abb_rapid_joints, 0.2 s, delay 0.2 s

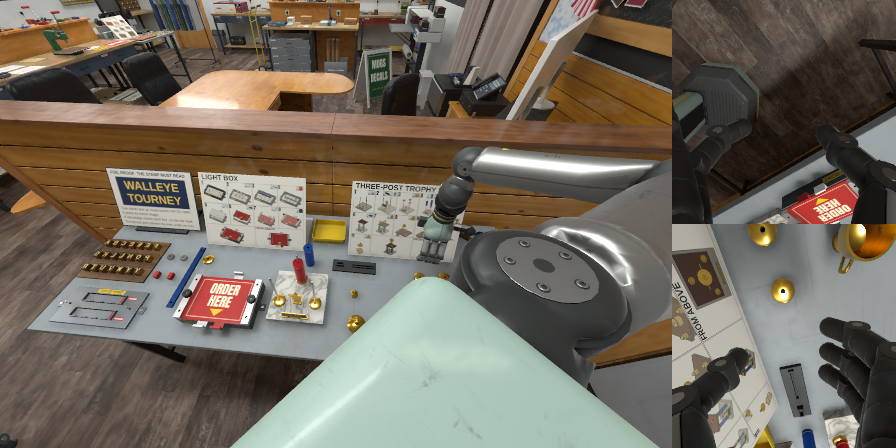R joints 82 109 -100 118 -73 -4 -28, 251 -545 179, -2 3 -100, -59 81 3, 60, tips 0 -40 145, 23 38 146, 0 38 146, -23 38 146. L joints 117 74 -129 115 -75 1 -49, 420 421 223, 0 0 -100, 100 4 0, 56, tips 0 37 145, 23 -95 136, 0 -36 147, -23 -95 136. Torso joints 905. Base. Camera 113 -50 780, 51 -42 -75, -63 -77 0
T_ROB_R: MoveAbsJ [81.6,108.8,-100.2,118.0,-73.3,-4.4,-28.2], vmax, fine, tool0;
T_ROB_R: g_MoveTo 60.5;
T_ROB_R: Set_thumb [0.0,-40.0,144.9];
T_ROB_R: Set_index [23.0,38.0,146.3];
T_ROB_R: Set_middle [0.0,38.2,146.4];
T_ROB_R: Set_ring [-23.0,38.0,146.4];
T_ROB_L: MoveAbsJ [116.8,74.2,-128.9,114.7,-75.1,1.1,-49.5], vmax, fine, tool0;
T_ROB_L: g_MoveTo 55.6;
T_ROB_L: Set_thumb [0.0,37.3,144.6];
T_ROB_L: Set_index [23.0,-94.6,135.9];
T_ROB_L: Set_middle [0.0,-36.0,146.7];
T_ROB_L: Set_ring [-23.0,-94.6,135.9];
Set_torso [905.3];
Set_base [0.0,0.0,0.0];

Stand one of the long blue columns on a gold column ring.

T_ROB_R: MoveAbsJ [80.2,114.5,-101.9,101.3,-69.3,0.6,-29.6], vmax, fine, tool0;
T_ROB_R: g_MoveTo 59.9;
T_ROB_R: Set_thumb [0.0,-40.0,144.8];
T_ROB_R: Set_index [23.0,38.8,146.7];
T_ROB_R: Set_middle [0.0,38.3,146.4];
T_ROB_R: Set_ring [-23.0,38.6,146.6];
T_ROB_L: MoveAbsJ [114.5,74.5,-126.2,114.5,-75.9,0.7,-49.7], vmax, fine, tool0;
T_ROB_L: g_MoveTo 56.1;
T_ROB_L: Set_thumb [0.0,37.1,144.7];
T_ROB_L: Set_index [23.0,-98.5,132.2];
T_ROB_L: Set_middle [0.0,-35.4,146.6];
T_ROB_L: Set_ring [-23.0,-98.5,132.1];
Set_torso [906.3];
Set_base [0.1,0.0,0.0];
